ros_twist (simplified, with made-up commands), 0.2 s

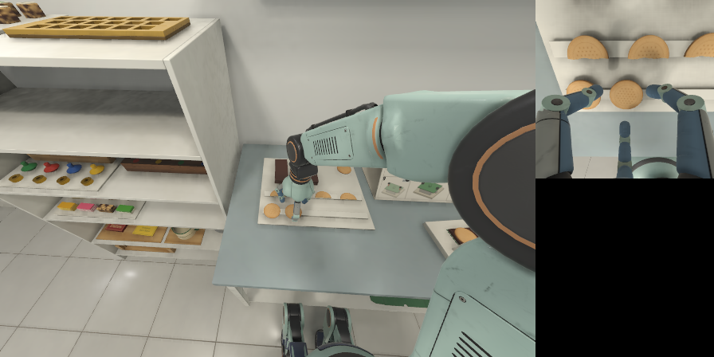R 387 152 875, 0 1 -100, -49 -87 0, 70, tips 0 -43 147, 37 21 146, -37 22 146. Base. Camera 59 216 1400, 64 5 -76, 8 -100 0

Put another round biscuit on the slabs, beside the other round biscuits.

twist: {linear: {x: -0.004, y: -0.014, z: -0.061}, angular: {x: 0.00, y: 0.00, z: -0.15}}
gripper: {position: 0.070}
thumb: {thumb_x: 0.000, thumb_y: 0.000, thumb_z: 0.000}
index: {index_x: 0.000, index_y: 0.000, index_z: 0.000}
middle: {middle_x: 0.000, middle_y: 0.000, middle_z: 0.000}
cmd_vel: {linear: {x: 0.000, y: 0.000}, angular: {z: 0.00}}
